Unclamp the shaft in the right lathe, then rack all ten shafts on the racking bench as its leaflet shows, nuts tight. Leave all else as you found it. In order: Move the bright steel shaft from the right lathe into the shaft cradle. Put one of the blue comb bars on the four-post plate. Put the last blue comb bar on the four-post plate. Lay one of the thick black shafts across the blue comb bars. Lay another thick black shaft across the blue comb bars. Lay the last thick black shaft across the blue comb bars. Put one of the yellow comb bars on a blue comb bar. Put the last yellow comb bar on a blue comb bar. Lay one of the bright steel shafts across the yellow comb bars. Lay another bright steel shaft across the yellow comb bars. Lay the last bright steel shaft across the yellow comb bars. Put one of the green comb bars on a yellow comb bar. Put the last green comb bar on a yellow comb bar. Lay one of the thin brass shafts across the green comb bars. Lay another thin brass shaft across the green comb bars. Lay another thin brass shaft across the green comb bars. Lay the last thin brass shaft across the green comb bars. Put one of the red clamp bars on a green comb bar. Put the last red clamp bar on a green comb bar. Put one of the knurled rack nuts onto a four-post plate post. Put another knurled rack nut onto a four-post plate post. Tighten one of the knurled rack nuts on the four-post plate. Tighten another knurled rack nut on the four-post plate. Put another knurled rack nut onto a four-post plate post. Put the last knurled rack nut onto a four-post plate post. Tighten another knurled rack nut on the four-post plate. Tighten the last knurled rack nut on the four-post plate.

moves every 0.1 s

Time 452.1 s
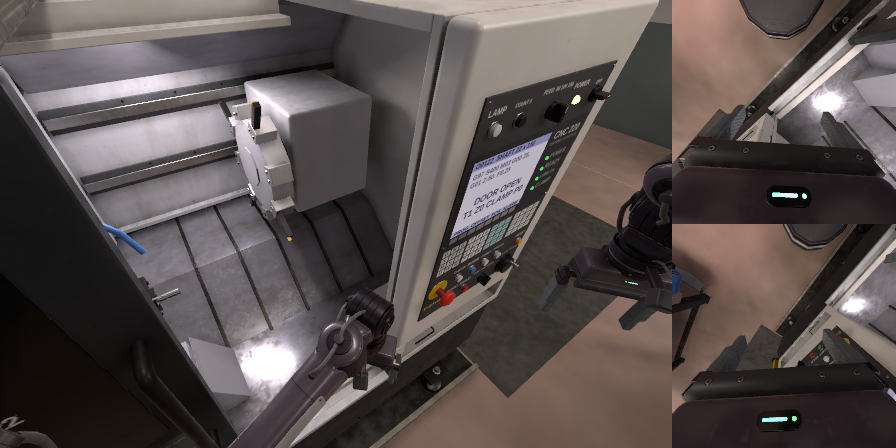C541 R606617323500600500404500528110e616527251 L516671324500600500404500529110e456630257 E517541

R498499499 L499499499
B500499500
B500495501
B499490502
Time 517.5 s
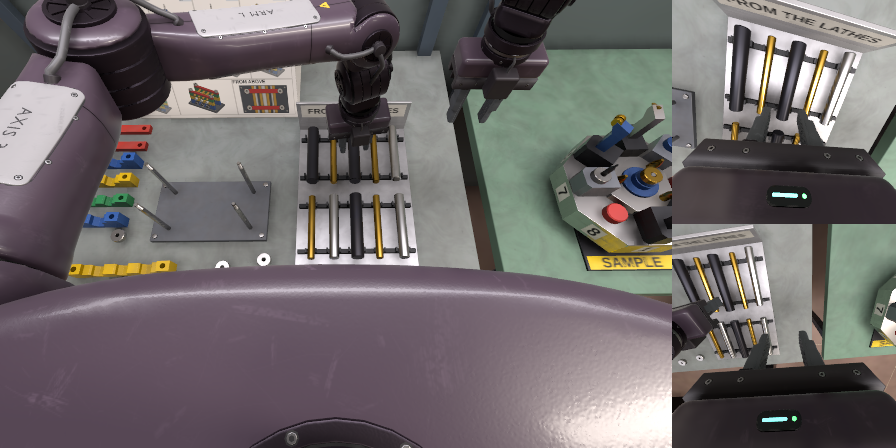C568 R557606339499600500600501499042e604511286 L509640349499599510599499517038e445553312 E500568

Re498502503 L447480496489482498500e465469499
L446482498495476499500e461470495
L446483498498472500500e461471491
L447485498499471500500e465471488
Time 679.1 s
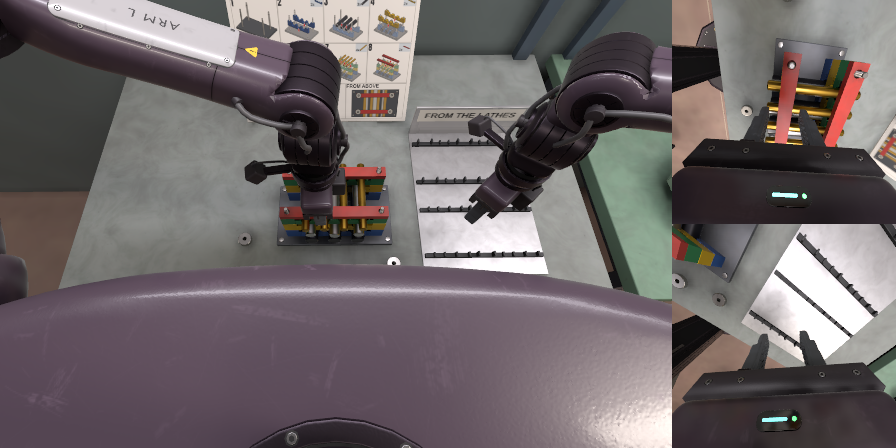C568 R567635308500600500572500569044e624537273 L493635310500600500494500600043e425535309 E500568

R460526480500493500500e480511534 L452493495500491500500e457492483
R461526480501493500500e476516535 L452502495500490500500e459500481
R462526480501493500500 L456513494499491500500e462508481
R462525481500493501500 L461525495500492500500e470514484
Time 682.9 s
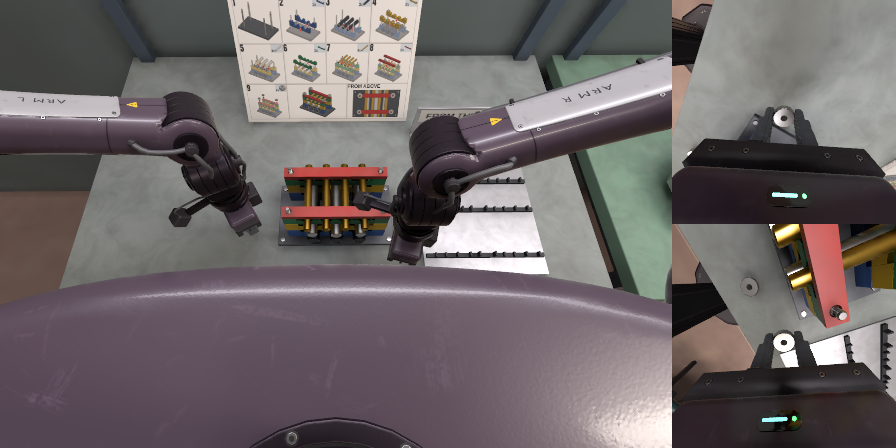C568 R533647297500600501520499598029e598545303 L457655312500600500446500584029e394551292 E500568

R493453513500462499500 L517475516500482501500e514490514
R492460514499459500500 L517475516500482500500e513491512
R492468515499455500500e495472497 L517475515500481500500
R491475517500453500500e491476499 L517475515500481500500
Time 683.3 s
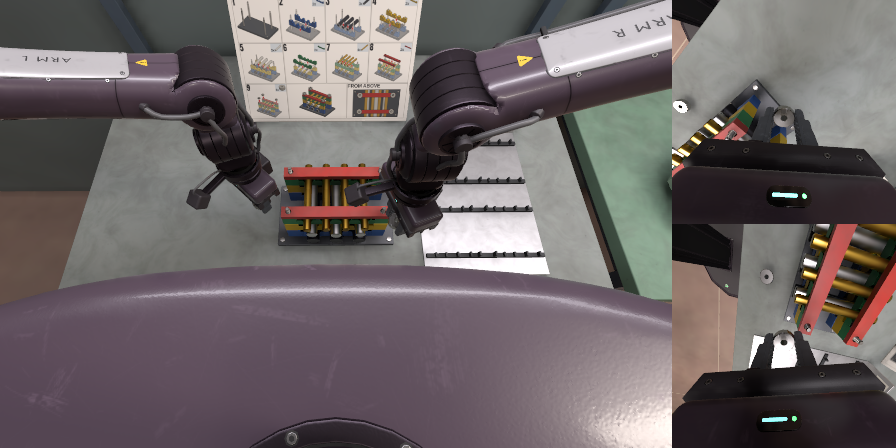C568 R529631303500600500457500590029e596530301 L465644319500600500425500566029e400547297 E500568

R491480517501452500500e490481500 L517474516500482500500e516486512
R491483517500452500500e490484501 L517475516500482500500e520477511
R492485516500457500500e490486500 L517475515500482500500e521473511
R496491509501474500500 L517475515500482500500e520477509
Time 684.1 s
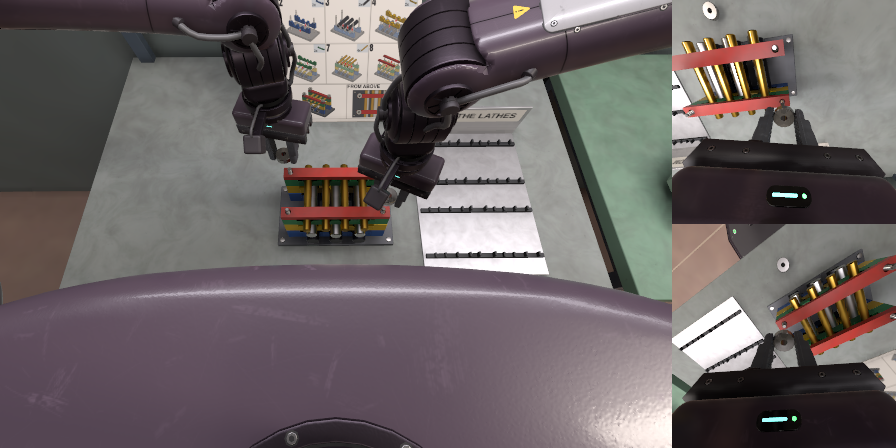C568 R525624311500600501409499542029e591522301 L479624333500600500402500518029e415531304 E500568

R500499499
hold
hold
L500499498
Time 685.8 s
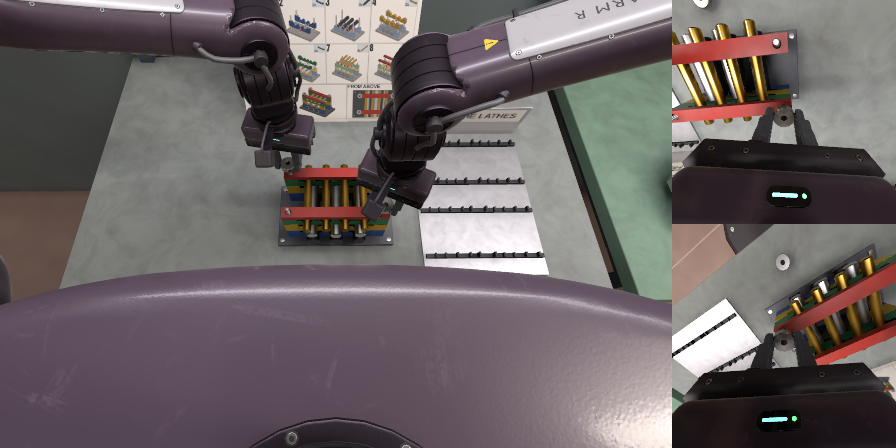C568 R525634311500600500409500542029e589528304 L479634333500600500402500517029e417536306 E500568

R500501498 L500501499
R500502498 L500502499
R500502499 L500502499
R500503499 L500503499
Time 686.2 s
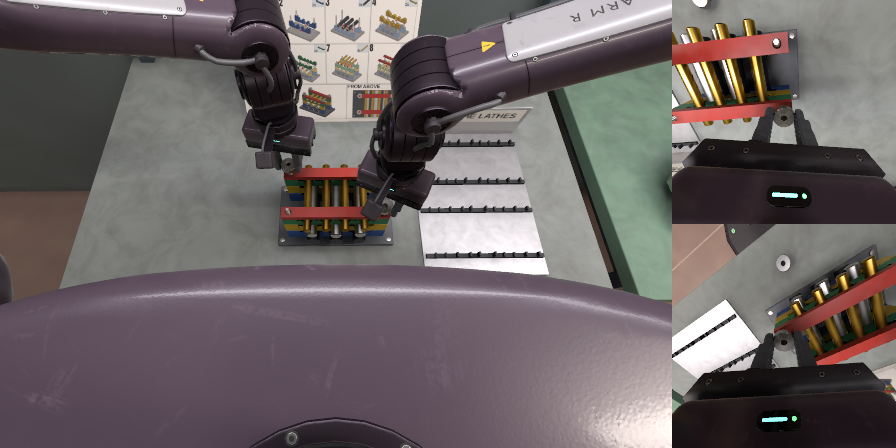C568 R525635311500600500409500542029e589528304 L479635333500600500402500517029e417537306 E500568

R500504499 L500504499
R500504499 L500504499
R500504499 L500504499
L500503499
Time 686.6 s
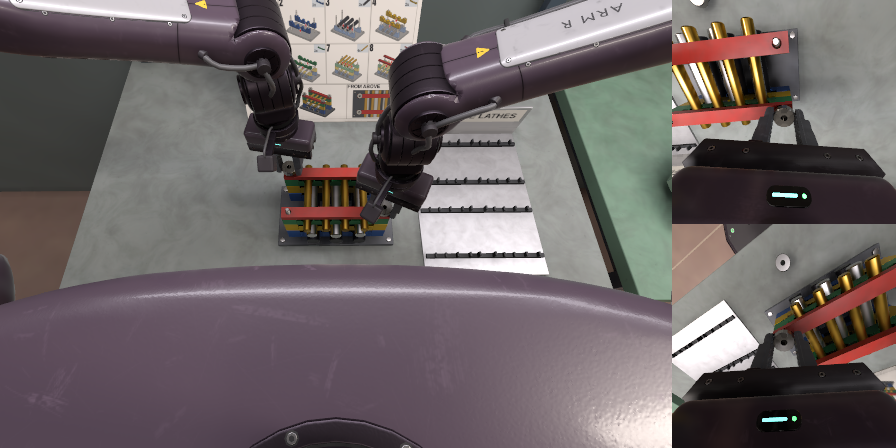C568 R525637311500600500409500542029e589530305 L479637333500600500402500517029e417538306 E500568

R500500499
hold
hold
R500500499500523500490 L500500499500523500490e505493501
R500500499500547500500 L500500499500547499500
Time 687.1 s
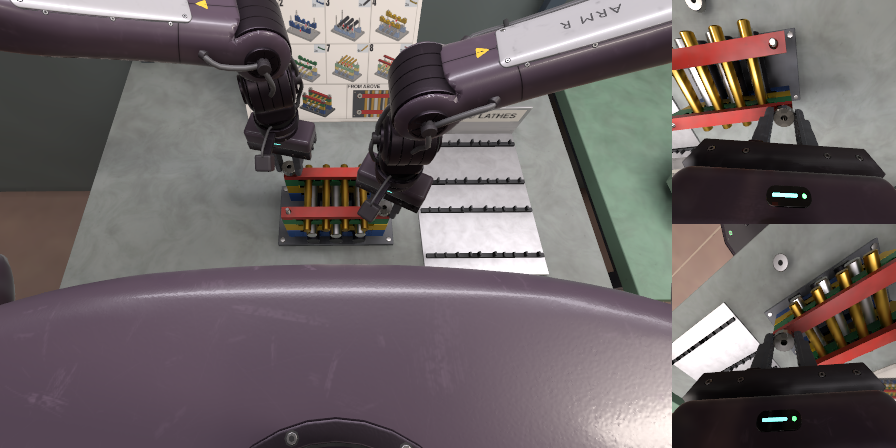C568 R525637311500600500416500554029e589531305 L479637333500600500405500530029e418537307 E500568

R500500499500556500500 L500501499500555500500
R500500499500556499500 L500500499500555500500e509488501
R500500499500555500500 L500500499500556500500
R500500499500555500500e503509500 L500500499501556500500e509486500
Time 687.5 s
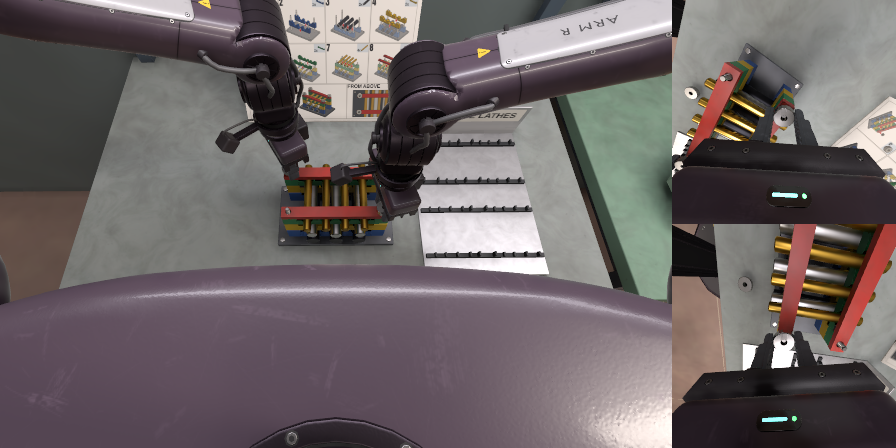C568 R525637311500600500484500599029e591536305 L479637333500600500459500591029e420531307 E500568

R500500499500556500500 L500500499501555500500
R500500499500556500500 L500500500500555500500e510487500
R500500499500555500500 L500500500500556500500
R500500499500555500500e502509500 L500500500501556500500e504496500
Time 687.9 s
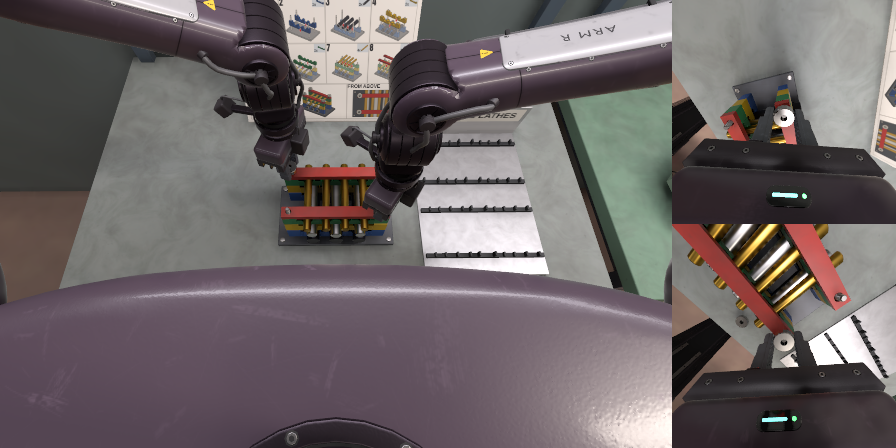C568 R525637311500600500563500578029e593540305 L479637333500600500541500591029e424525306 E500568

R500500499500556500500e498498501 L500500500501555500500e499504501
R500500499500556500500 L500500500500555499500
R500500499500555500500e500504500 L500500500500556499500e500503501
R500500499500556500500e496497501 L500500500501556500500
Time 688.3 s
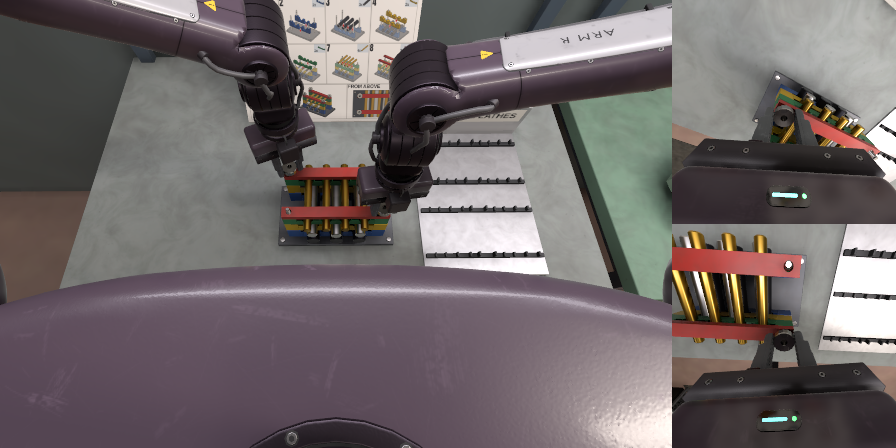C568 R525637311500600500600500505029e593541305 L479637333500600499595500530029e424525306 E500568

R500500499500556500500 L500500500501555500500e501503501
R500500499500556500500e501503500 L500500500501555499500
R500500499500555500500e498499501 L500500500501555499500e499502500
R500500499500555500500e497498501 L500500500501556500500e498506501
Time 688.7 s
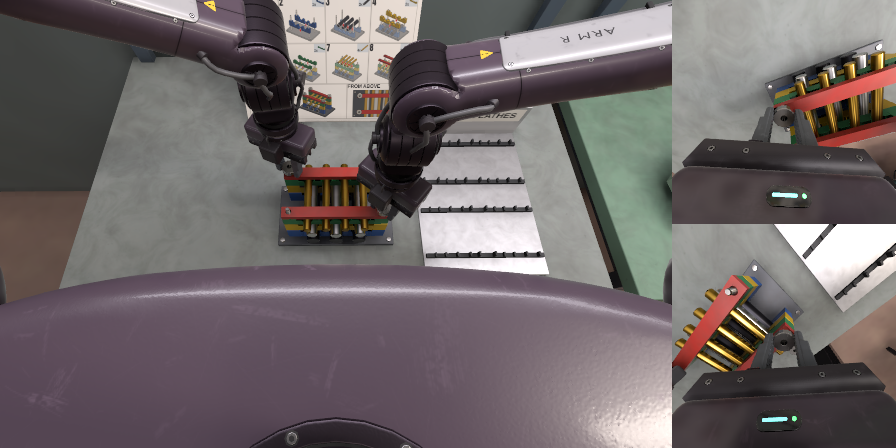C568 R525637311500600500570500428029e593540305 L479637333500600500586500449029e424524306 E500568

R500500499500556500500 L500500500500556500500
R500500499500556500500e499501501 L500500500500556500500e502501501
R500500499499555500500e497496501 L500500500501555500500
R500500499500556500500 L500500500500556499500e499503501
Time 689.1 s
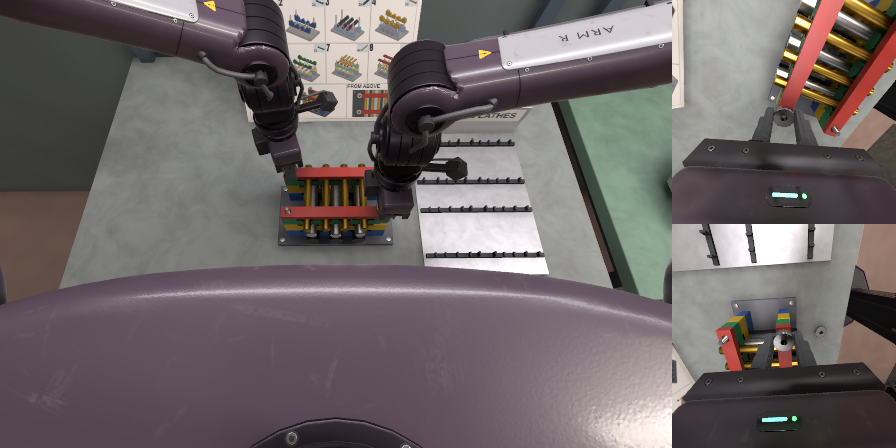C568 R525637311500600500493500400029e592540305 L479637333500600500519500402029e424524306 E500568

R500500499500556500500 L500500500500556500500e499504501
R500500499499555500500e498499501 L500500499501555500500e499504501
R500500499500556500500 L500500499500556500500
R500500499500552500500e500504500 L500500499500552499500
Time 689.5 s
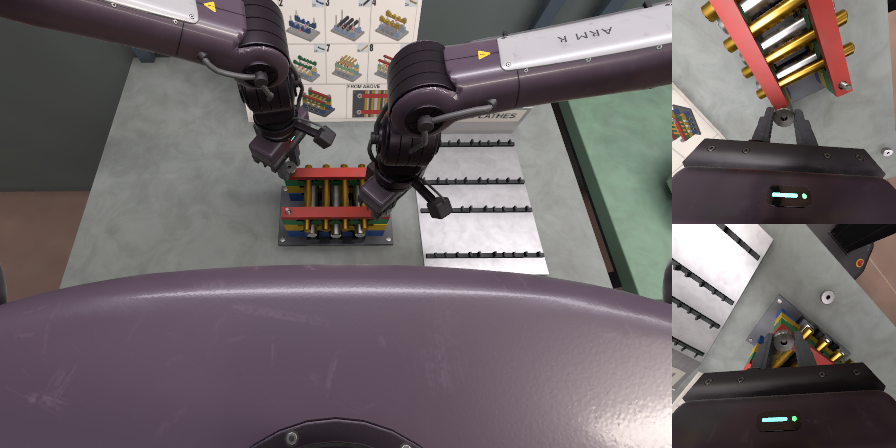C568 R525638311500600500421500439029e593541305 L479637333500600500439500421029e424525306 E500568

R500500499500532500500 L500500499500532500500
R500500499500511500500 L500500499500511500500
hold
hold
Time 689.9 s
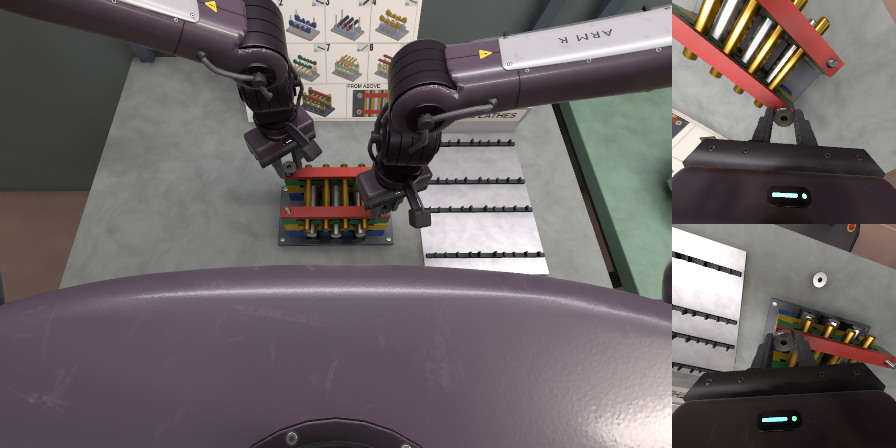C568 R525637311500600500407500464029e593541305 L479637333500600500419500441029e425522306 E500568

R500500499500500500510 L500500499501500500510
R500500499500500500508 L500500499501500500508
L500500499500500500500
hold
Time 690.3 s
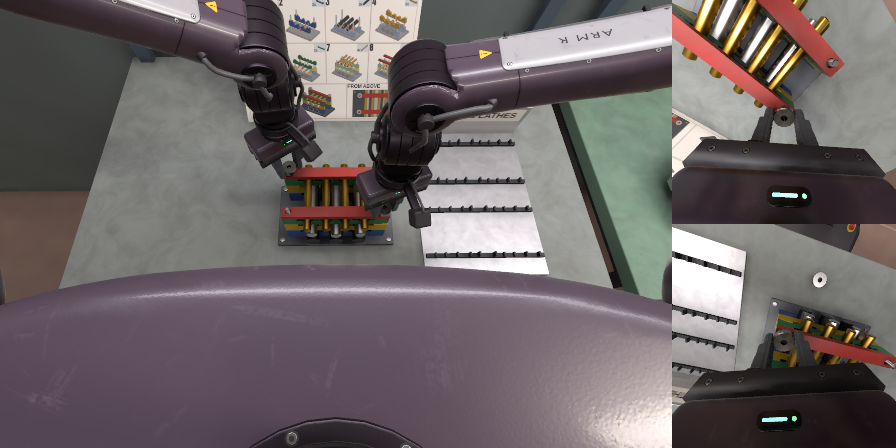C568 R525637311500600500407500464034e593541305 L479637333500600500419500441037e425522306 E500568

hold
R500500499 L500500499
R500500498500488500500 L500500499500487500500
R500499498500465500500 L500499499500465500500
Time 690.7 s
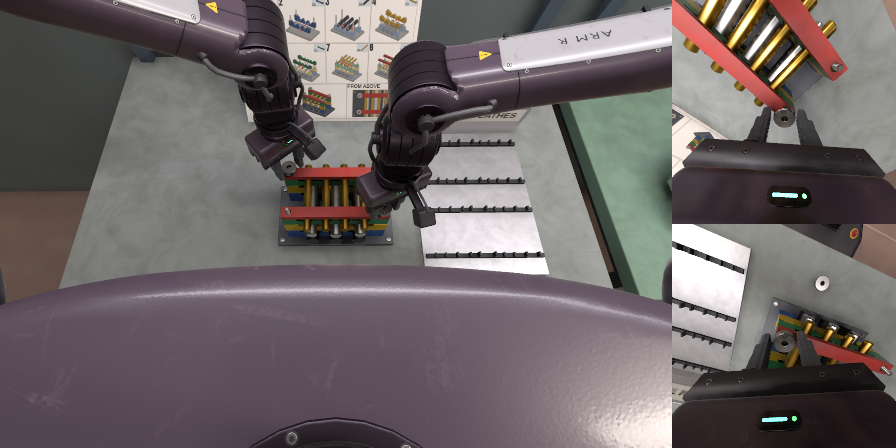C568 R525638311500600500413500451037e593541305 L479637333500600500429500430037e425523306 E500568

R499499499500449500500e497490501 L500499499500450500500
R499499499500445500500 L499499499500445500500
R500499499500445500500 L499500499500444500500
R500499499500445500500e495489501 L500500499500445500500
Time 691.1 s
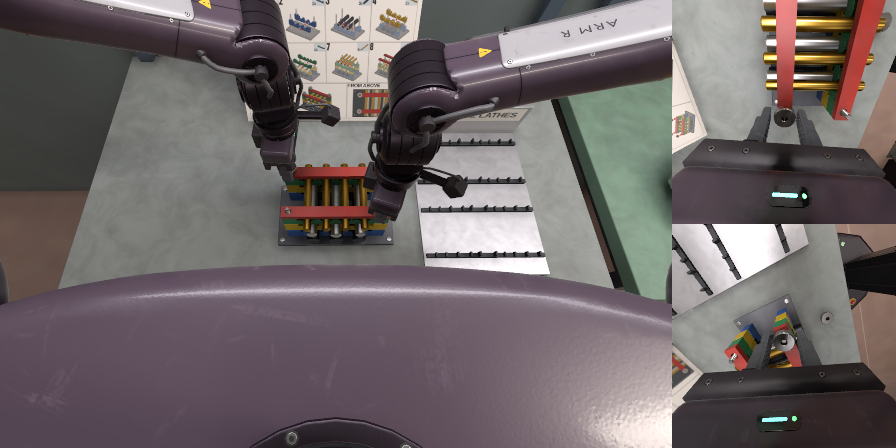C568 R525637311500600500477500403037e592537305 L479637333500600500504500400037e421529306 E500568

R501500499500444500500 L500499499500445500500
R500499499500444500500e495488501 L500499499500445500500e497511501
R500499499500445500500 L500500498500444500500
R500500499500445500500e493489501 L500500499500444501500
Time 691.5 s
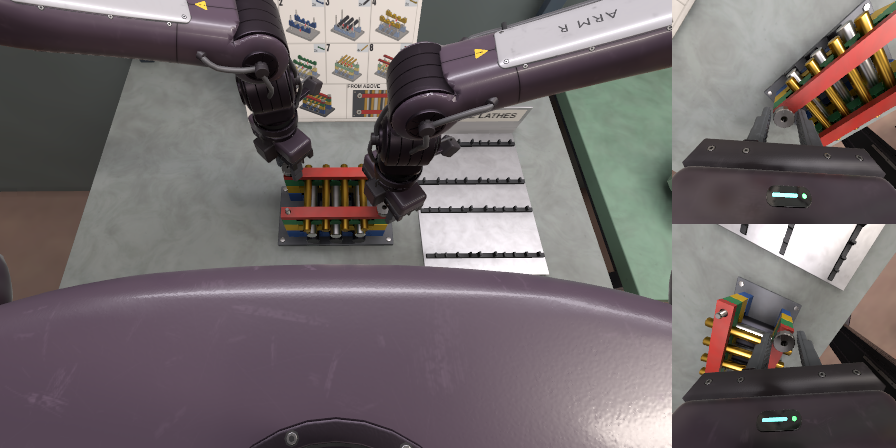C568 R525637311500600500558499418037e589532305 L479637333500600500577500437037e418535306 E500568

R500500498500444501500 L500499499500445501500
R500499499500444501500 L500499499500445500500
R500499499500445500500e492488500 L500500498500445500500e498510500
R500499499500445500500 L500500499500445500500e503500501
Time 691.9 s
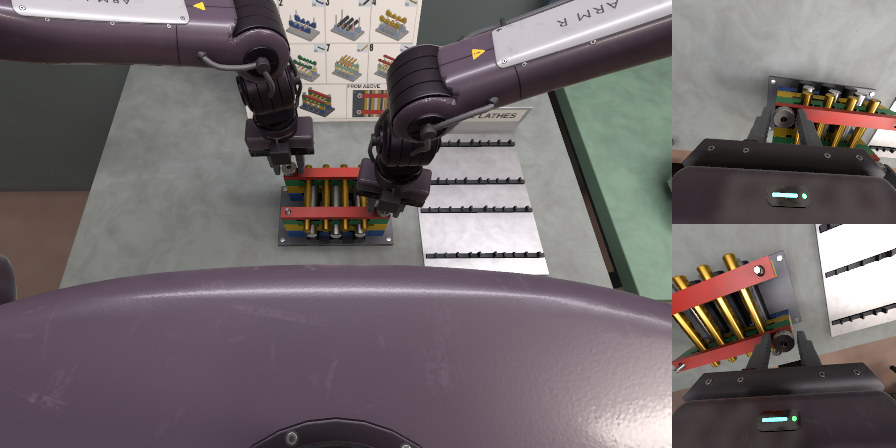C568 R525638311500600499599500489037e587527305 L479637333500600500599500515037e416540306 E500568

R500499499500444500500 L500499499500444500500
R500499499500445501500 L500499499500444500500e503500501
R500500499500445501500 L500500498500445500500
R500499499500444500500 L501498499500445500500e503498501
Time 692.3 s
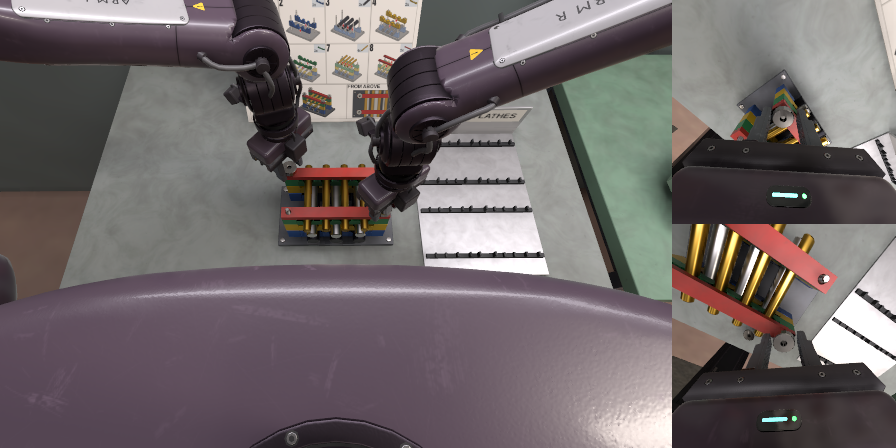C568 R525638311500600499574500567037e584522305 L479637333501600500555500584037e416541306 E500568

R500500498500445500500e496496500 L500499498499444500500e504498501
R500499499500445500500 L500499499500445500500
R501500499500444501500e501502500 L500500499500445500500e502501501
R500499499500444501500 L500499499500444500500
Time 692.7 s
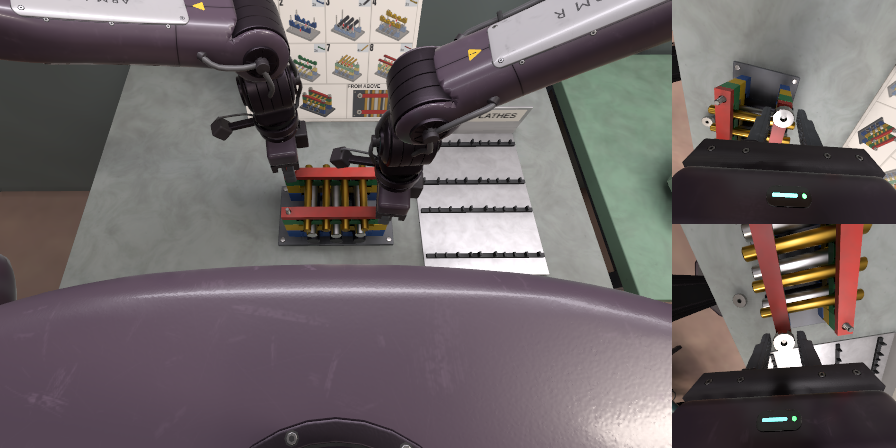C568 R526638311500600499499501600037e582520304 L479637333500600500474500597037e416540306 E500568

R500499499500445500500e500502501 L500499499499444500500e503498501
R500499499500445500500e501503501 L499500498499445500500e503499501
R500500499500445501500 L500499499500445500500e503502501
R500500499500444500500 L500500499500444500500e503500501
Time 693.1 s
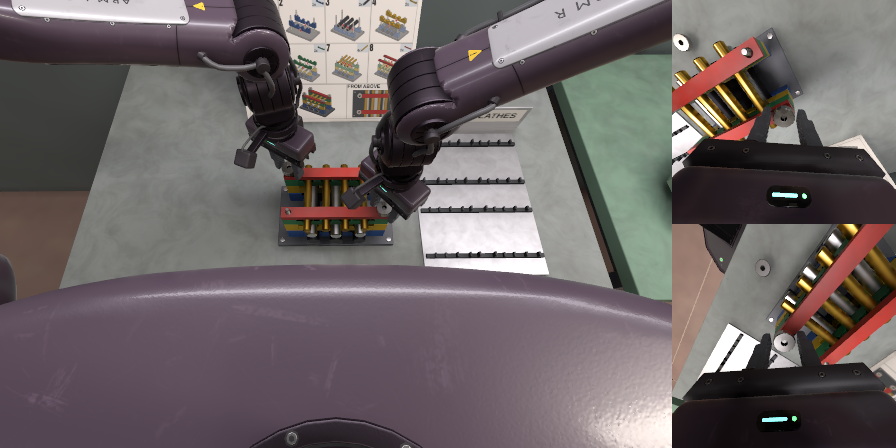C568 R525638311500600499425500566037e582520304 L479637333500600500410500545037e416540306 E500568

R500499499500457500500 L500499499500457500500
R500499499500480500500 L500499499500480500500
hold
hold
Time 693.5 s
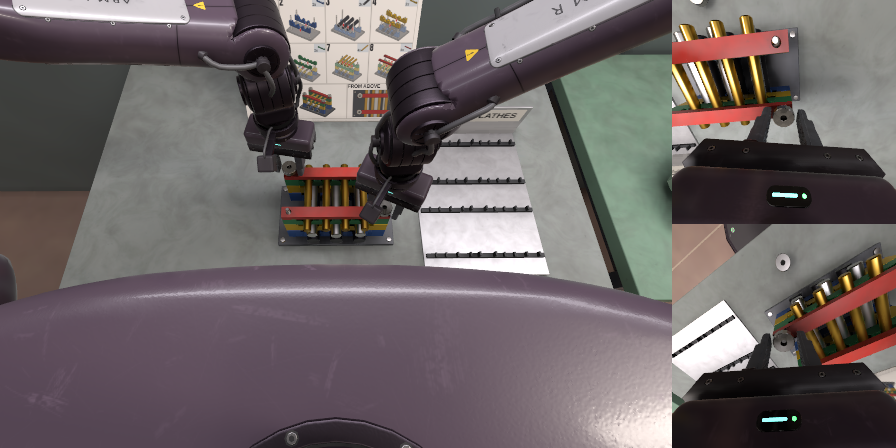C568 R525637311500600500409500542037e580517304 L479637333500600500402500517037e416540306 E500568

R500500499500500500500 L500499498500500500500
L500499498
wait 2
R500499498500500500485 L500499499500500500485
hold
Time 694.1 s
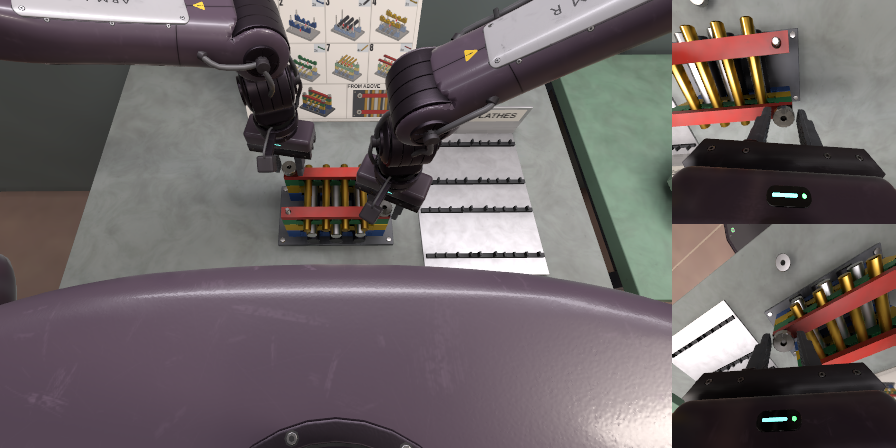C568 R525637311500600499409501542037e579517304 L479637333500600500401500517037e416540306 E500568

hold
hold
hold
hold
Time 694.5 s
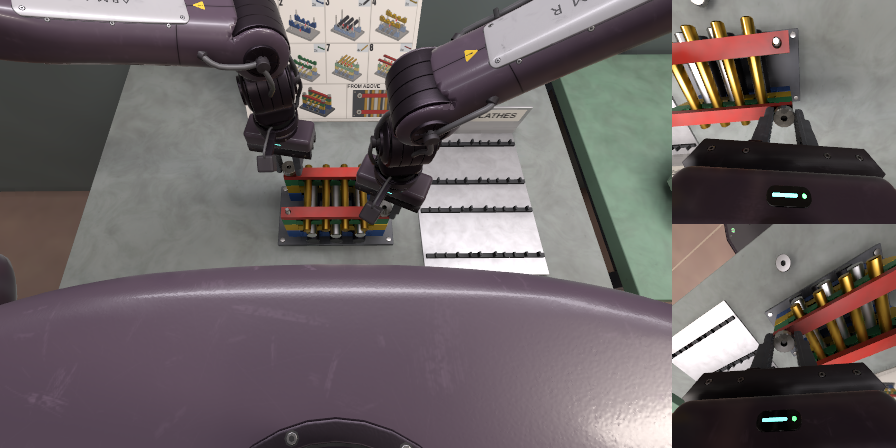C568 R525637311500600499409500542029e579517304 L479637333500600500401500517029e416540306 E500568

R500500499500504500500 L500500499500504500500
R500500499500524500490 L500500499500524500490
R500500499500544500500 L500500499501544500500e505489501
R501500499500553500500 L500500499501553500500
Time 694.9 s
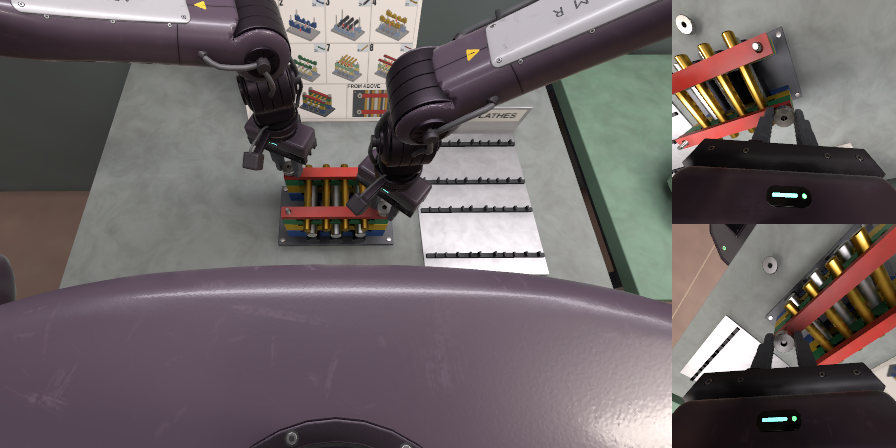C568 R525638311500600499429501570029e582520304 L479637333500600500413500550029e417538306 E500568

R501500499501555500500 L500500499500555500500
R501500499500556499500 L500500499500556500500e508488501
R501500499500556500500 L500500499501556500500
R501500499500556500500e506511501 L499500499501556500500
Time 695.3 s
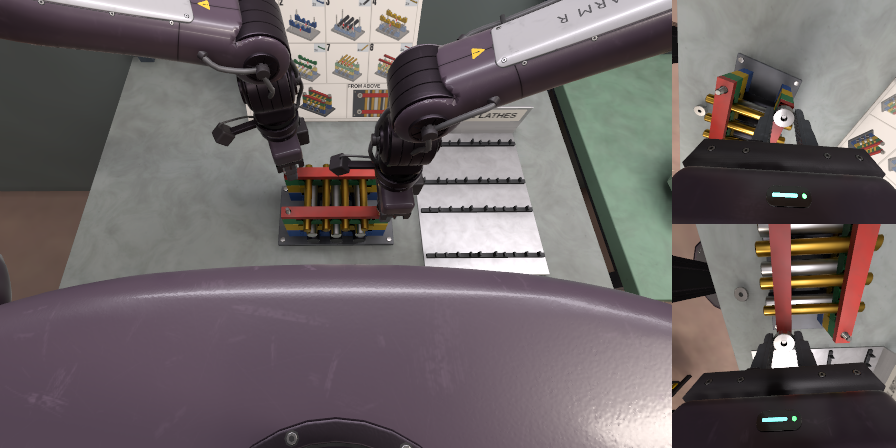C568 R525637311500600500505500600029e586526305 L479637333500600500480500598029e419532306 E500568

R501500499500556500500 L499500499500555500500
R501500499500555499500 L499500500501555500500e510486500
R501500499500555499500 L499500500501556500500
R501500499500556500500 L500500500501556500500
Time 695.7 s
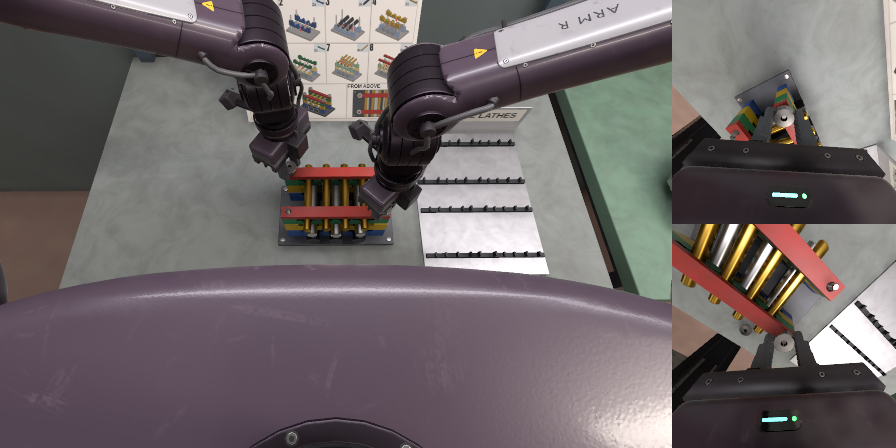C568 R525637311500600500578500563029e589531305 L479637333500600499560500580029e423526306 E500568

R501500498500556500500e504510500 L500500500501555500500e503495500
R500500498500555499500 L500500500501555500500e501501501
R500500498500555499500 L500500500501555499500e501502501
R500500498500556500500 L500500500501555499500e498502500
